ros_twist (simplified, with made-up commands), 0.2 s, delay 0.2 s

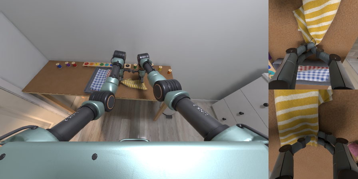R 647 -63 15, -1 0 -100, 99 11 -1, 18, tips 0 -16 142, 12 19 145, -12 19 145. L 631 117 48, 1 10 -99, -100 7 0, 0, tips 0 3 142, 12 -5 145, -12 -5 145. Base. Head 0 56. Camera 126 0 648, 56 0 -83, 0 -100 0

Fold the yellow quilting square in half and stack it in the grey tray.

right_twist: {linear: {x: -0.003, y: 0.000, z: 0.002}, angular: {x: 0.00, y: 0.00, z: 0.00}}
right_gripper: {position: 0.033}
right_thumb: {thumb_x: 0.000, thumb_y: -0.022, thumb_z: 0.001}
right_index: {index_x: 0.000, index_y: 0.014, index_z: 0.001}
right_middle: {middle_x: 0.000, middle_y: 0.013, middle_z: 0.001}
left_twist: {linear: {x: -0.002, y: 0.000, z: 0.002}, angular: {x: 0.00, y: 0.00, z: 0.00}}
left_gripper: {position: 0.000}
left_thumb: {thumb_x: 0.000, thumb_y: 0.000, thumb_z: 0.000}
left_index: {index_x: 0.000, index_y: 0.000, index_z: 0.000}
left_middle: {middle_x: 0.000, middle_y: 0.000, middle_z: 0.000}
cmd_vel: {linear: {x: 0.000, y: 0.000}, angular: {z: 0.00}}
head: {pan: 0.00, tilt: 0.00}
